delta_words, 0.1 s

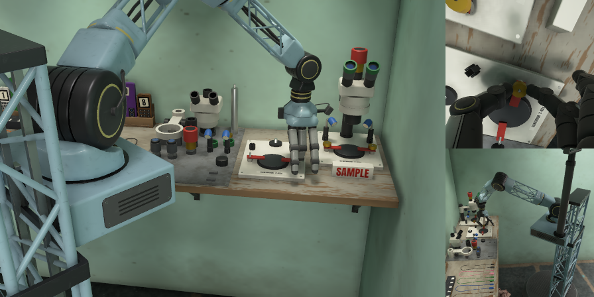R 224 669 1378, -1 100 -1, 11 -1 -99, 20, tips 0 -23 176, 30 95 176, 0 20 177, -30 98 175. Base. Camera 717, 0 43 90, 100 1 0

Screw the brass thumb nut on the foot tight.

R right 0 tipaway 0 close 12t500499500i500500500m500501500r500501500 B500500500
